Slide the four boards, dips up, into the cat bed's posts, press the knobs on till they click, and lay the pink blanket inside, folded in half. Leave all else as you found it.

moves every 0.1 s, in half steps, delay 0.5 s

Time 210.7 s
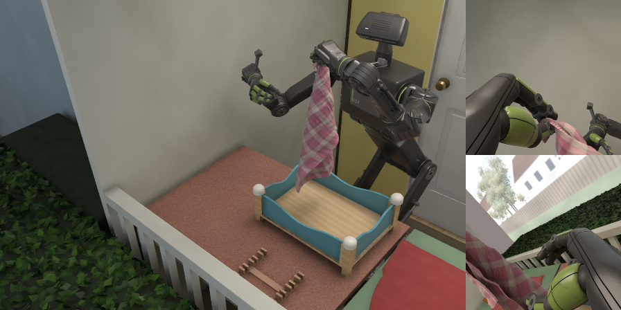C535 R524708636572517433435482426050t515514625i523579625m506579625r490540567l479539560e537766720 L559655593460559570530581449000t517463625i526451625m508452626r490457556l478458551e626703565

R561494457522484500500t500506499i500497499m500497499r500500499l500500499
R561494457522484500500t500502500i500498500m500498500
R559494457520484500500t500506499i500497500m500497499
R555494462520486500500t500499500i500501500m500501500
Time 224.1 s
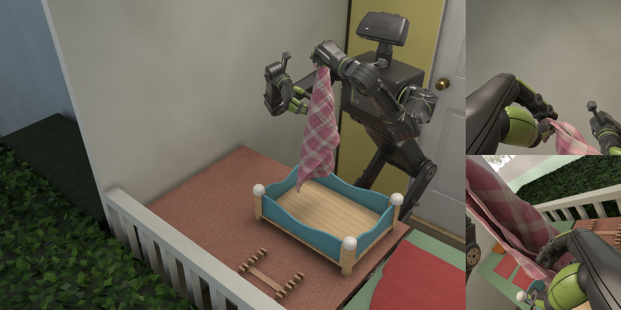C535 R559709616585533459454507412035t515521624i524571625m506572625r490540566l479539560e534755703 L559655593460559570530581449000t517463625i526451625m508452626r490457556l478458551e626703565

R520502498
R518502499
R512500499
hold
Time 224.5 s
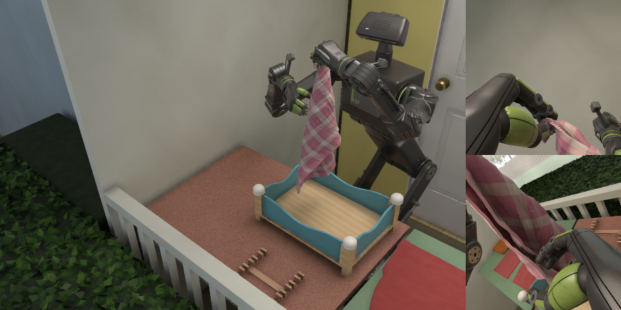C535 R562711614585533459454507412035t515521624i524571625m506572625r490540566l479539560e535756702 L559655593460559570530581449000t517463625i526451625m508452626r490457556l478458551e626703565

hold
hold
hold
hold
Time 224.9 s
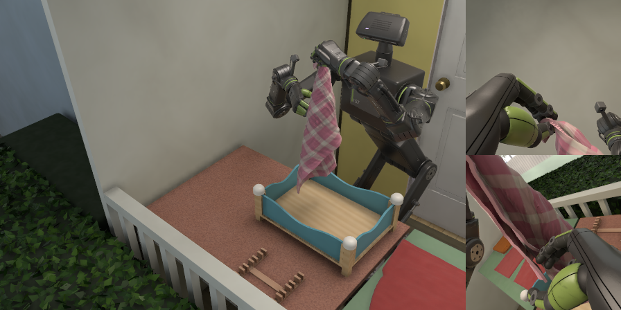C535 R566711613585533458454507412035t515521624i524571625m506572625r490540566l479539560e535756701 L559655593460559570530581449000t517463625i526451625m508452626r490457556l478458551e626703565

hold
hold
hold
hold
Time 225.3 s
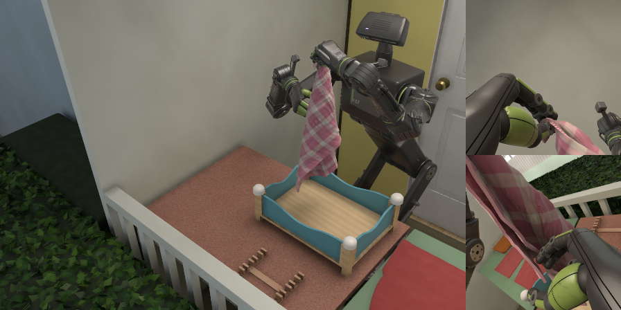C535 R566711613585533459454507412035t515521624i524571625m506572625r490540566l479539560e535756701 L559655593460559570530581449000t517463625i526451625m508452626r490457556l478458551e626703565

hold
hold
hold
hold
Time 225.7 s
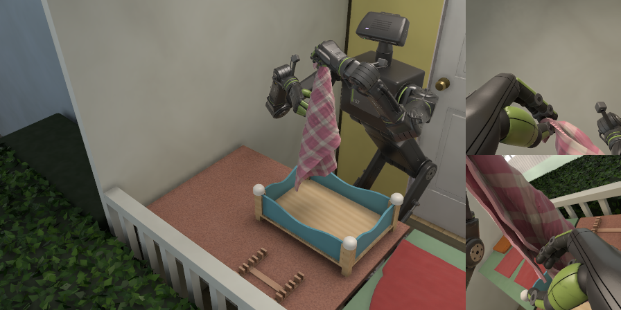C535 R566711613585533459454507412035t515521624i524571625m506572625r490540566l479539560e535756701 L559655593460559570530581449000t517463625i526451625m508452626r490457556l478458551e626703565

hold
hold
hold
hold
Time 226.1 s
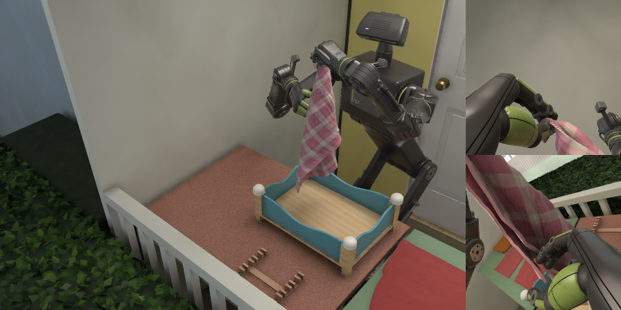C535 R566711613585533459454507412035t515521624i524571625m506572625r490540566l479539560e535756701 L559655593460559570530581449000t517463625i526451625m508452626r490457556l478458551e626703565

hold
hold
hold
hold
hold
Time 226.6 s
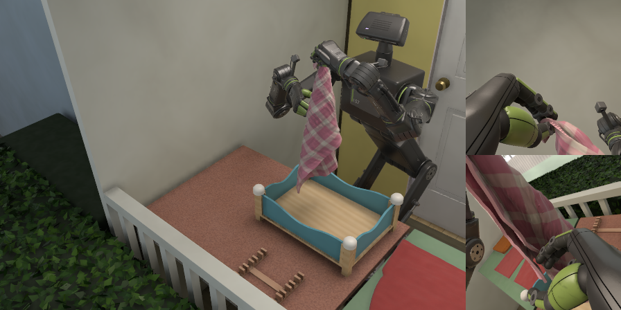C535 R566711613585533459454507412035t515521624i524571625m506572625r490540566l479539560e535756701 L559655593460559570530581449000t517463625i526451625m508452626r490457556l478458551e626703565

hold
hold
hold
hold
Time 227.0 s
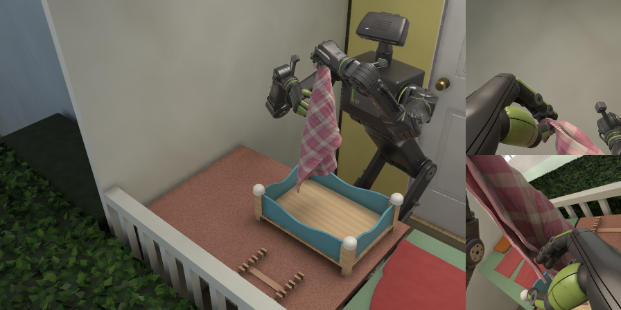C535 R566711613585533459454507412035t515521624i524571625m506572625r490540566l479539560e535756701 L559655593460559570530581449000t517463625i526451625m508452626r490457556l478458551e626703565

R502498502500508496500
R504498504501518492500
R504500504501526490500
R504500504499532488500
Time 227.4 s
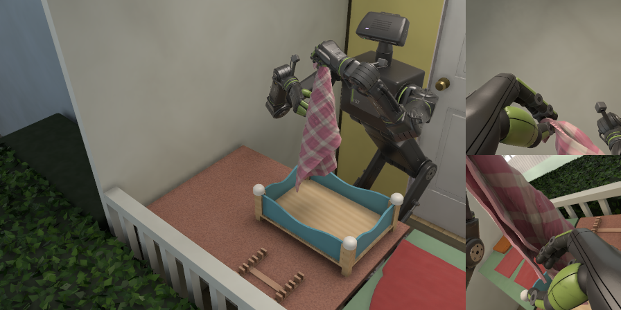C535 R566711613585533459454507412035t515521624i524571625m506572625r490540566l479539560e535756701 L559655593460559570530581449000t517463625i526451625m508452626r490457556l478458551e626703565

R506500504499536486500
R506500504501536486500
R504500504501534486500
R504500504501534484500
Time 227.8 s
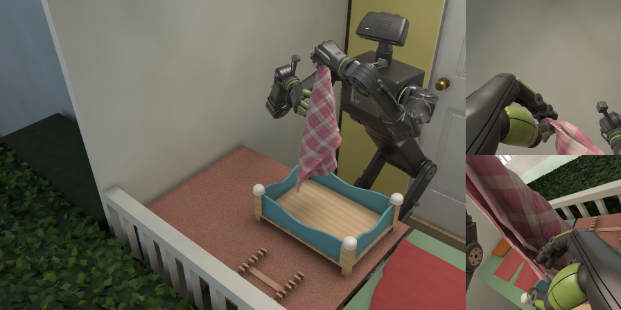C535 R566711613582530452447510416035t515521624i524571625m506572625r490540566l479539560e535758703 L559655593460559570530581449000t517463625i526451625m508452626r490457556l478458551e626703565

R506500504501532486500
R506498504501528488500
R504498504499520492500
R504500506500510496500
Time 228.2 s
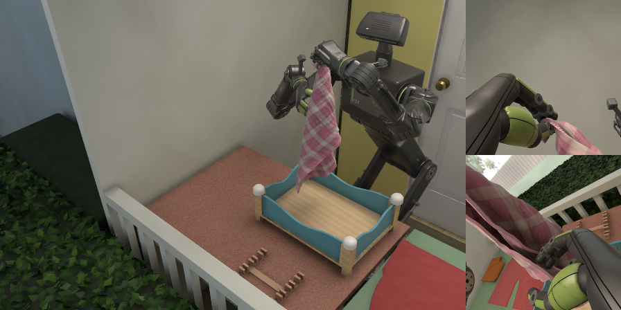C535 R566712612569523432428516432035t515521624i524571625m506572625r490540566l479539560e536760704 L559655593460559570530581449000t517463625i526451625m508452626r490457556l478458551e626703565

R506502506
R504500506
R502498506500500500500
hold
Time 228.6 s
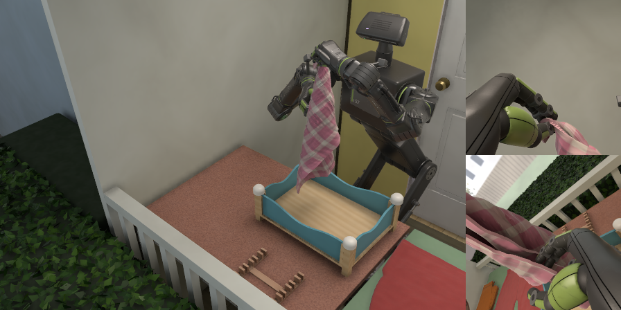C535 R566712612555517418417524450035t515521624i524571625m506572625r490540566l479539560e538761700 L559655593460559570530581449000t517463625i526451625m508452626r490457556l478458551e626703565

hold
hold
hold
hold
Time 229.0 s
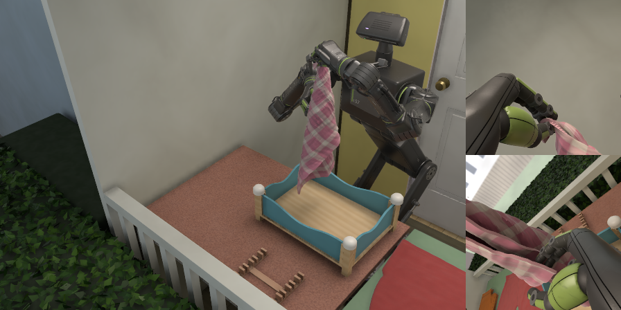C535 R567712612553517417416525452035t515521624i524571625m506572625r490540566l479539560e538761700 L559655593460559570530581449000t517463625i526451625m508452626r490457556l478458551e626703565

hold
hold
hold
hold
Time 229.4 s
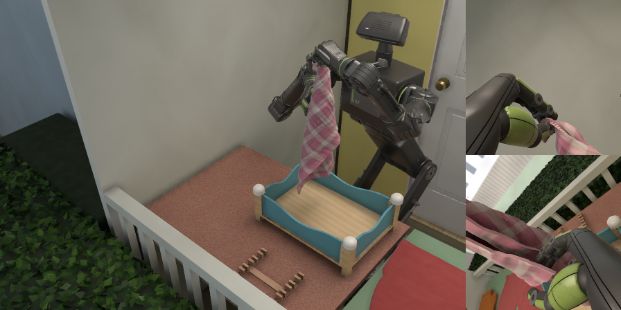C535 R567712612553517417416525452035t515521624i524571625m506572625r490540566l479539560e538761700 L559655593460559570530581449000t517463625i526451625m508452626r490457556l478458551e626703565

hold
R500500500t500504500i500496500m500496500
R498500498
R496500498t500504500i500496500m500496500
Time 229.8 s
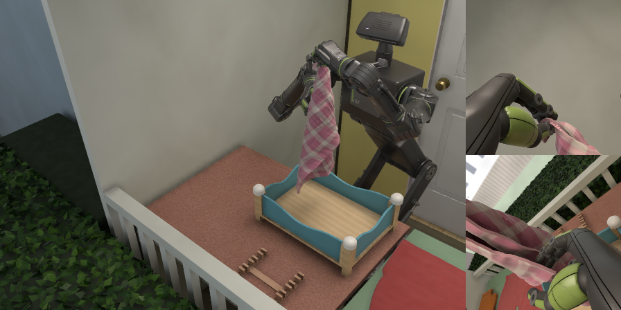C535 R567712612553517417416525452035t515521624i524571625m506572625r490540566l479539560e538761700 L559655593460559570530581449000t517463625i526451625m508452626r490457556l478458551e626703565

R496500498t500504500i500496500m500496500
R496500498i500496500m500496500
R496500498t500503500i500496500m500496500
R496500498t500504500i500496500m500496500
R496500498i500496500m500496500
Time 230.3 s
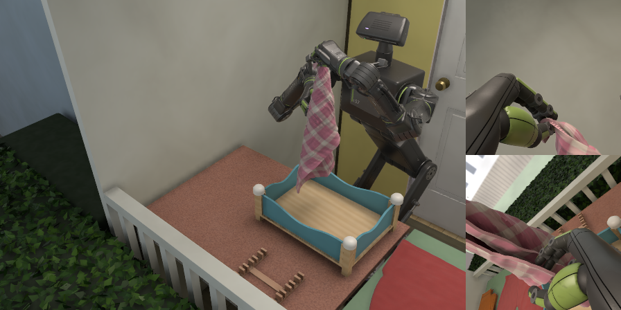C535 R566712612553517417416525452028t515525624i524568625m506568625r490540566l479539560e538761700 L559655593460559570530581449000t517463625i526451625m508452626r490457556l478458551e626703565

R496500498t499504500i500496500m500496500
Rt499504500i500496500m500496500
R498498500t500504500i500496500m500496500
R498498498t500504500i500495500m500496500
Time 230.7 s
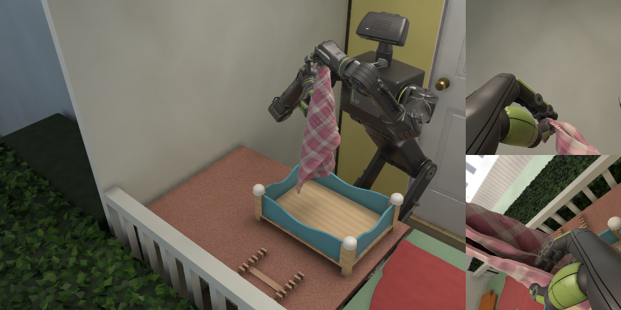C535 R565713611553517417416525452019t516529624i524563625m506563625r490540566l479539560e538761700 L559655593460559570530581449000t517463625i526451625m508452626r490457556l478458551e626703565

Rt500504500i500495500m500496500
R500498502t500504500i500495500m500496500
Rt500504500i500495500m500495500
Rt500505500i500494499m500495500
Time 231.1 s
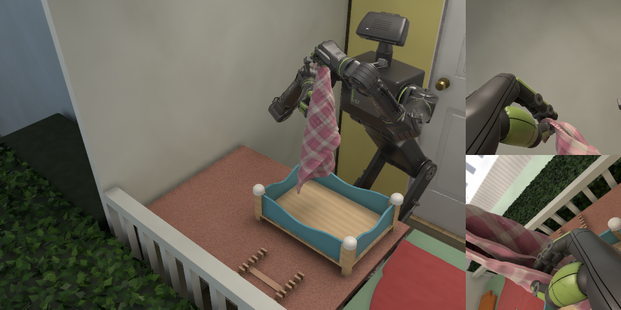C535 R564713610552517417416525452009t515534624i524558625m506558625r490540566l479539560e538762700 L559655593460559570530581449000t517463625i526451625m508452626r490457556l478458551e626703565

Rt500506500i500493499m500495500
Rt500503499m500494499
Rt500510497i498495498m500495497l500500499
Rt501519494i496492497m499491495r500501498l500500497
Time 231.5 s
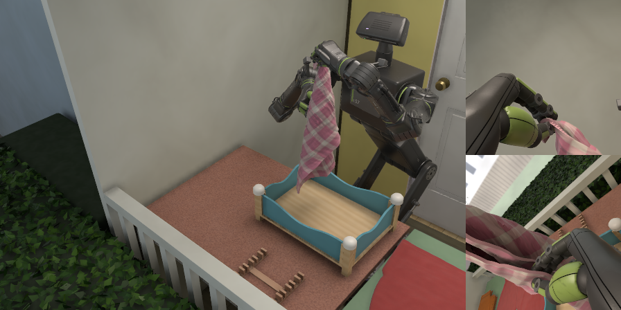C535 R564713609553517417416525452002t515536625i524553626m506554626r490540566l479539560e538762700 L559655593460559570530581449000t517463625i526451625m508452626r490457556l478458551e626703565

Rt503527491i496490496m499489494r500500497
Rt503528490i496489495l501500497
Rr500500497l501501498
Rt502528490m496488494r500500497l501501498
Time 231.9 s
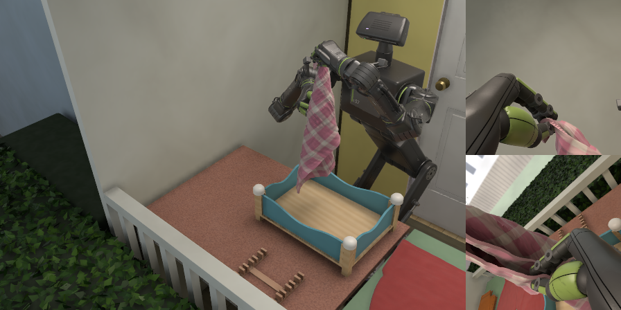C535 R564713609553517417416525452001t515534626i525549625m507551626r490540566l479539560e538762700 L559655593460559570530581449000t517463625i526451625m508452626r490457556l478458551e626703565

Ri496488495l500500498
Rr499500497l500500498
Rl500500498
Rr500501497l500501498
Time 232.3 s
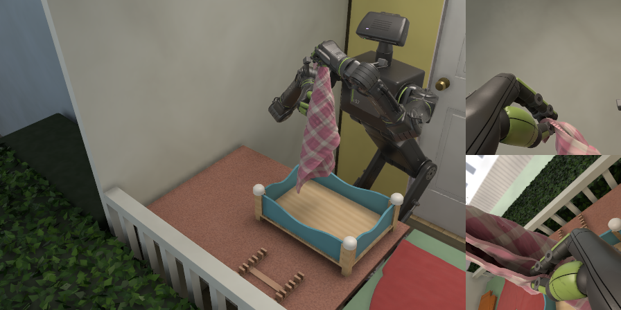C535 R564713609553517417416525452000t515536626i524550626m509551626r491540562l479540556e538762700 L559655593460559570530581449000t517463625i526451625m508452626r490457556l478458551e626703565

Rr500501498l500501498
hold
R500496502500500504500r500501499l500501499 L506500502498496498500
R498490502503500510500l500501499 L512502497498490498500
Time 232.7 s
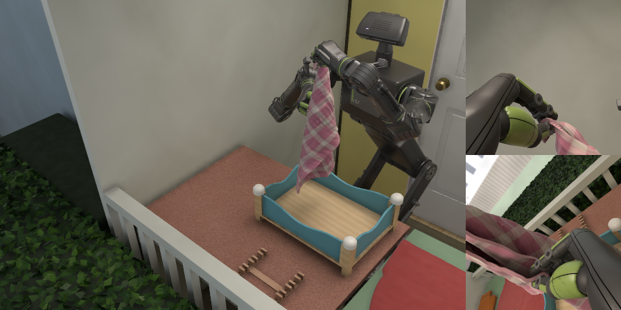C535 R564713609552517417416525452000t515538626i526551626m502549626r490540558l479540553e538762700 L559655593460559570530581449000t517463625i526451625m508452626r490457556l478458551e626703565

R498482502505502518500r500501499 L519506490500482496500
R496476502508502523500r499501499 L527508486500476494500
R496474500508502527500r499501499 L533512483497472492500
R496474500508500529500 L533512485497472492500
R494472502508500529500r500501500 L531512486498470494500
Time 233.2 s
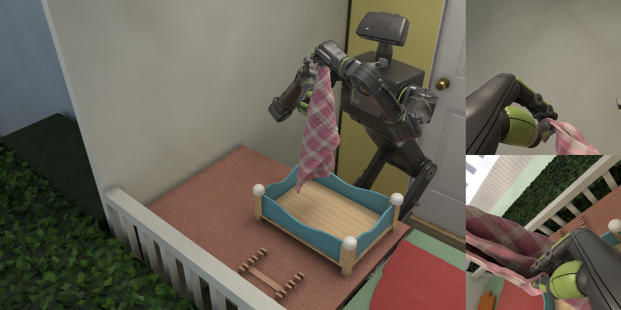C535 R563713609552519417415523452000t515538626i526551626m502549626r490542557l478542551e537760700 L559656592458560568533580449000t517463625i526451625m508452626r490457556l478458551e628704563

R494472502510502529500 L529510486498470494500
R494472502510502529500 L531512484497470492500e567502483
R496472502508502529500 L531510484497472492500
R494474502508500529500 L531510486497472492500
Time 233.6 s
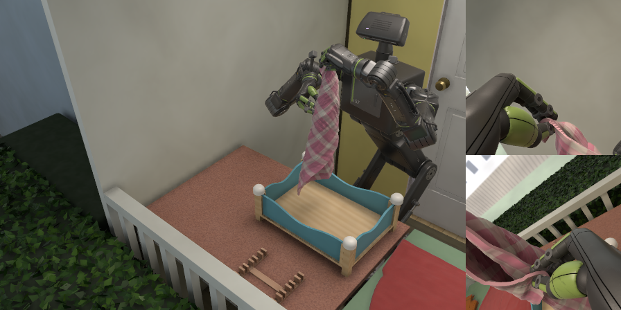C535 R562708609546534418412509454000t515538626i526552626m502549626r490542556l478542551e533750698 L565659588449563558546577456000t517463625i526451625m508452626r490457556l478458551e640709557

R494474502508500529500 L529512488497470492500
R494472502508502529500 L529512486497470492500
R496474500508502529500t502525490 L529510486498470494500
R496474500508502529500 L529510486498470494500
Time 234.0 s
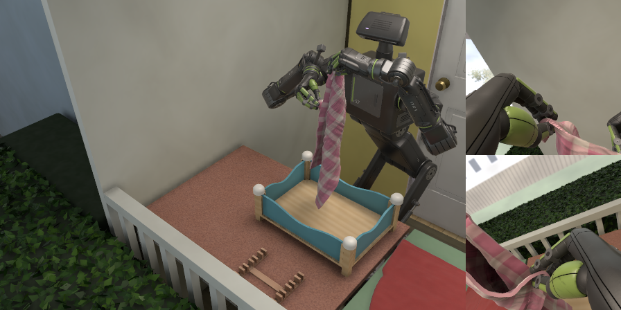C535 R561703609536549420411492455000t515539626i526552626m502549626r490543556l478542551e531739696 L571662583441567545559574467000t517463625i526451625m508452626r490457556l478458551e654710554

R496472502508500531500 L529512486497470492500
R496472502508500531500 L529510486497472492500
R496474502508502529500 L529510486497472492500
R496474502508502527500 L527512486497470492500
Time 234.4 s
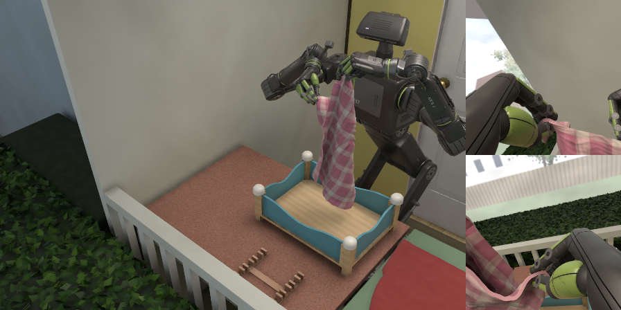C535 R559698609523560424414476455000t515539626i526552626m502548626r490543556l478542551e530729695 L577666579436571530569570480000t517463625i526451625m508452626r490457556l478458551e666710553

R496476502508500529500 L527512486497470492500
R496474500508500529500 L529512486499470492500
R496474500508502529500 L529512486499470492500
R498474502508502529500 L527512488497470490500
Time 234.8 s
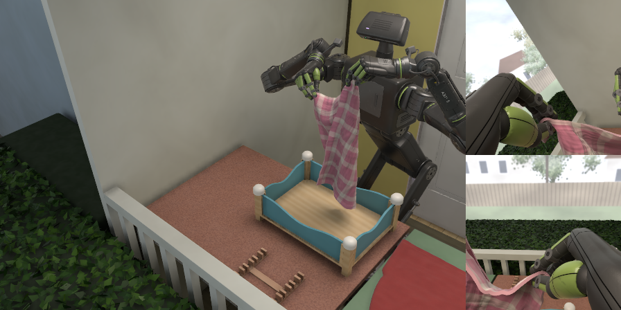C535 R558693609508569428421460453000t515539626i526552626m503548626r490543556l478542551e530720695 L583669574435575514575566495000t517463625i526452625m508452626r490457556l478458551e675709553

R496476502508502529500 L527510488497472490500
R496476502508500529500 L525512486497472492500
R496476502508500529500 L525512486497470492500
R496476502508502529500 L527512486497470492500
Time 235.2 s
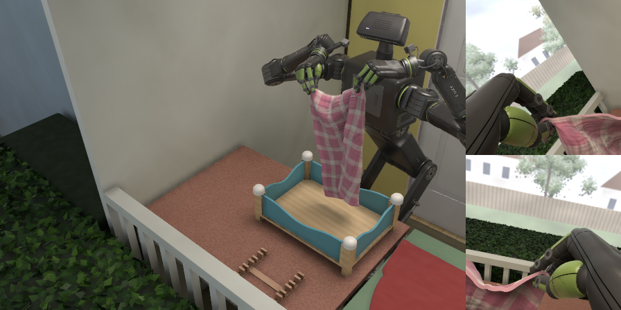C535 R556688608492574433431447451000t515539626i526552626m503548625r490543556l478542551e530712695 L589672570438579499578562512000t517463625i526452625m508452626r490457556l478458551e681709555

R496476502508502529500 L527512486497470492500e512492505
R498478502508500527500 L523510488497474492500
R498482502506500522500 L519506492498480494500
R498486502503500514500 L510504495500486496500
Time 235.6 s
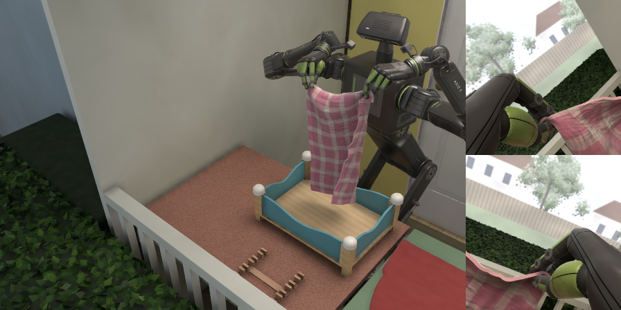C535 R555683608475574438444437447000t516539626i526552626m503548625r490543556l478542551e532705695 L595676565445582485577557528000t516463625i526452625m508452626r490457556l478458551e683708555

L504502500
hold
L502496504
hold
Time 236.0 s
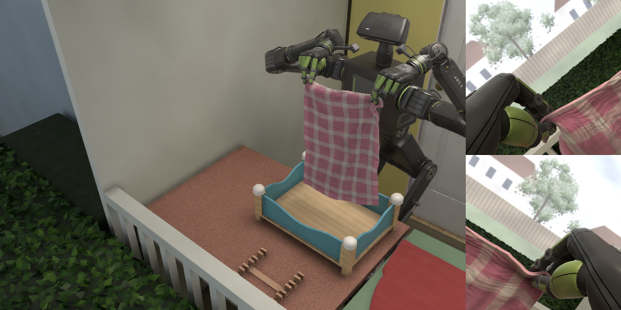C535 R553679608460571442456430444000t516539626i526552626m503548625r490543556l478542551e533700696 L600678562453584474573554542000t516463625i526452625m508452626r490457556l478458551e685706556

hold
hold
R500498506 L498496506
hold
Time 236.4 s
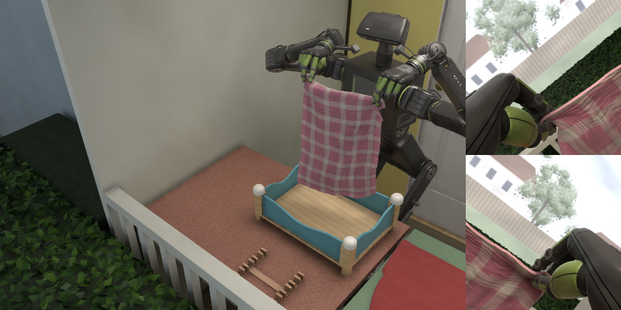C535 R553678608458571443458429443000t516539626i526552626m503548625r490543556l478542551e533699696 L600679561454585473572553544000t516463625i526452625m508452626r490457556l478458551e684706556

L500498504
hold
hold
hold
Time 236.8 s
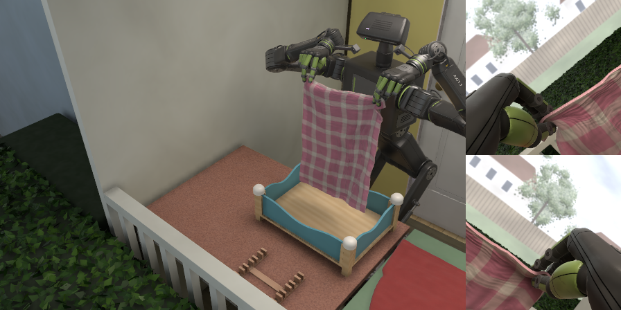C535 R553678608458571443458429443000t516539626i526552626m503548625r490543556l478542551e533699696 L600679561454585473572553544000t516463625i526452625m508452626r490457556l478458551e684706556

hold
hold
hold
hold
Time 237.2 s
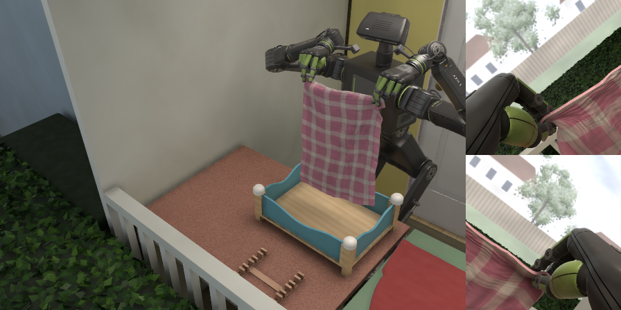C535 R553678608458571443458429443000t516539626i526552626m503548625r490543556l478542551e533699696 L600679561454585473572553544000t516463625i526452625m508452626r490457556l478458551e684706556

hold
hold
hold
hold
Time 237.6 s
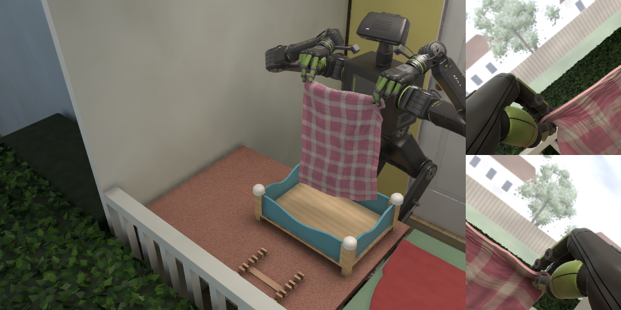C535 R553678608458571443458429443000t516539626i526552626m503548625r490543556l478542551e533699696 L600679561454585473572553544000t516463625i526452625m508452626r490457556l478458551e684706556

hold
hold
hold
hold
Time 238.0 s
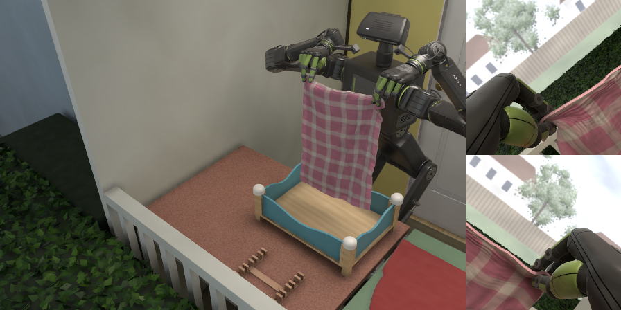C535 R553678608458571443458429443000t516539626i526552626m503548625r490543556l478542551e533699696 L600679561454585473572553544000t516463625i526452625m508452626r490457556l478458551e684706556

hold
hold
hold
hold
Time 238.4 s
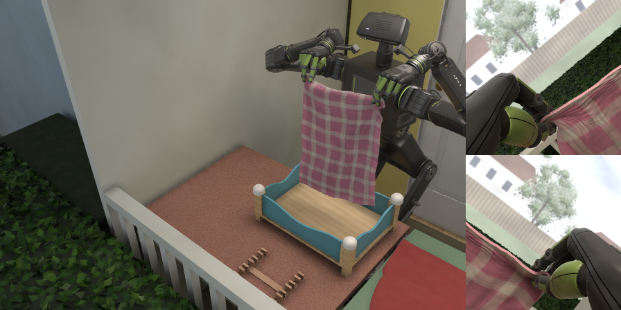C535 R553678608458571443458429443000t516539626i526552626m503548625r490543556l478542551e533699696 L600679561454585473572553544000t516463625i526452625m508452626r490457556l478458551e684706556

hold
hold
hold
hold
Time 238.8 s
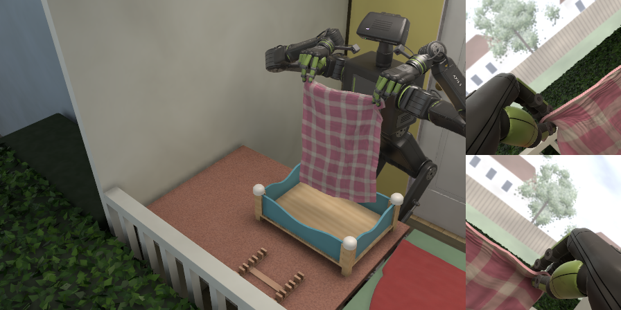C535 R553678608458571443458429443000t516539626i526552626m503548625r490543556l478542551e533699696 L600679561454585473572553544000t516463625i526452625m508452626r490457556l478458551e684706556

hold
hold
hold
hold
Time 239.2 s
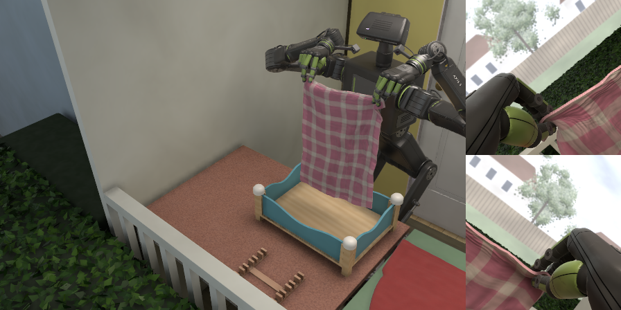C535 R553678608458571443458429443000t516539626i526552626m503548625r490543556l478542551e533699696 L600679561454585473572553544000t516463625i526452625m508452626r490457556l478458551e684706556

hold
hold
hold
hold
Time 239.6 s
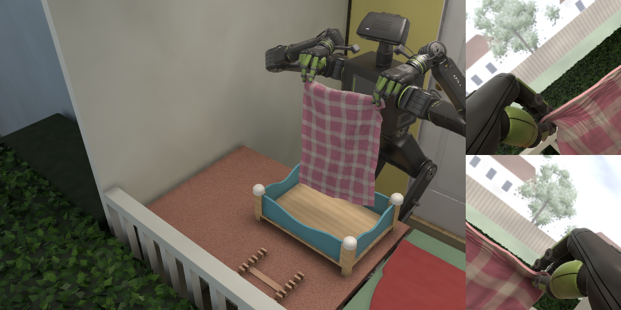C535 R553678608458571443458429443000t516539626i526552626m503548625r490543556l478542551e533699696 L600679561454585473572553544000t516463625i526452625m508452626r490457556l478458551e684706556

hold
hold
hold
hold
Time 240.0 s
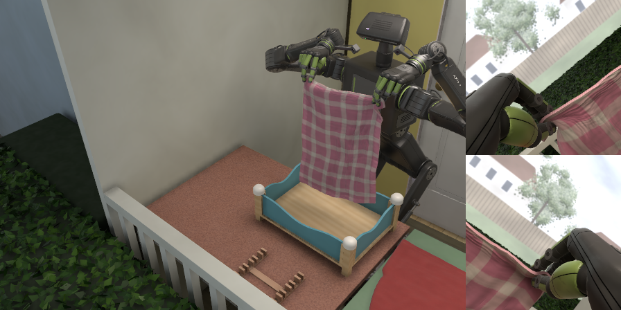C535 R553678608458571443458429443000t516539626i526552626m503548625r490543556l478542551e533699696 L600679561454585473572553544000t516463625i526452625m508452626r490457556l478458551e684706556

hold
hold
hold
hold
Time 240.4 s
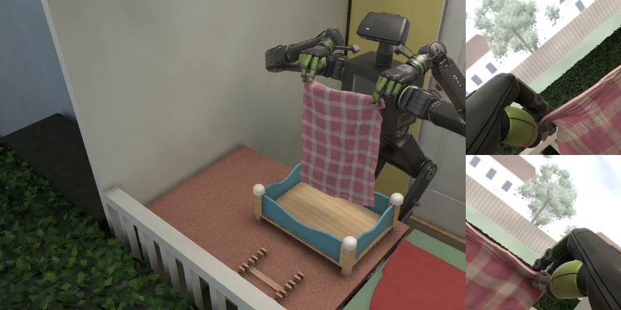C535 R553678608458571443458429443000t516539626i526552626m503548625r490543556l478542551e533699696 L600679561454585473572553544000t516463625i526452625m508452626r490457556l478458551e684706556

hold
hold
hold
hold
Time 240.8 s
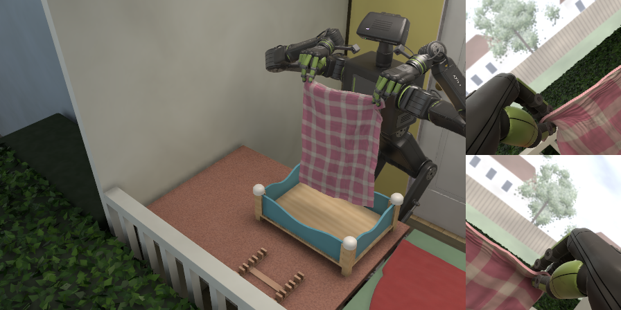C535 R553678608458571443458429443000t516539626i526552626m503548625r490543556l478542551e533699696 L600679561454585473572553544000t516463625i526452625m508452626r490457556l478458551e684706556

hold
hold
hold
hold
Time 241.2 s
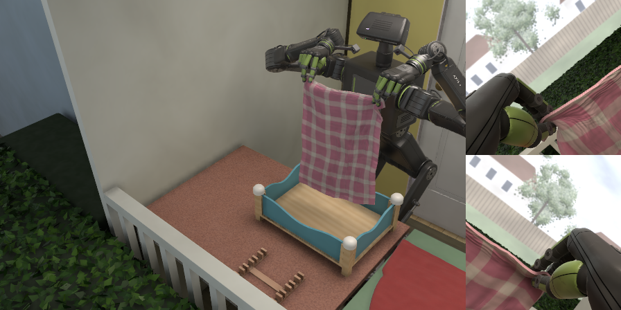C535 R553678608458571443458429443000t516539626i526552626m503548625r490543556l478542551e533699696 L600679561454585473572553544000t516463625i526452625m508452626r490457556l478458551e684706556

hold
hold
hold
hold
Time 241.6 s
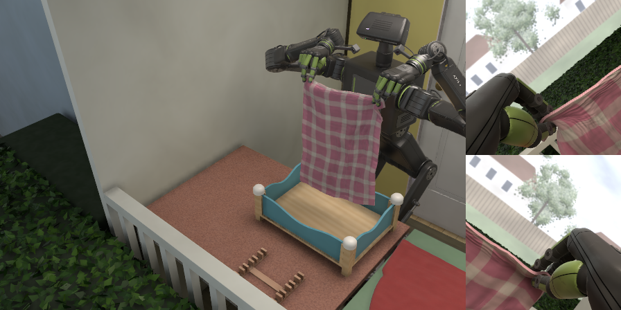C535 R553678608458571443458429443000t516539626i526552626m503548625r490543556l478542551e533699696 L600679561454585473572553544000t516463625i526452625m508452626r490457556l478458551e684706556

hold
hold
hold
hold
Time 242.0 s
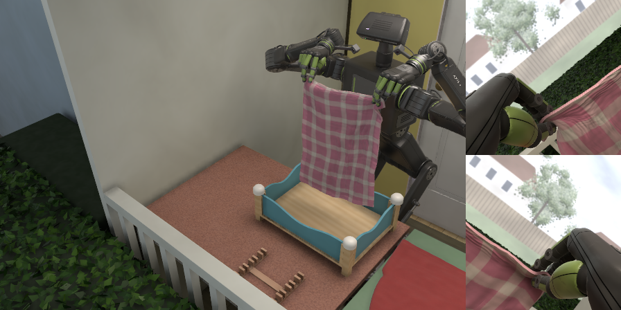C535 R553678608458571443458429443000t516539626i526552626m503548625r490543556l478542551e533699696 L600679561454585473572553544000t516463625i526452625m508452626r490457556l478458551e684706556

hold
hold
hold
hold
